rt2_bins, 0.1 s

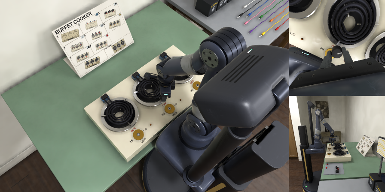R 294 -14 145, -1 -1 -100, 75 -66 0, 35. Base. Camera -62 429 1118, 37 -33 -87, -66 -75 0

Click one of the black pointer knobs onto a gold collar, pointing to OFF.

0 125 150 128 128 128 149 195 128 128 128
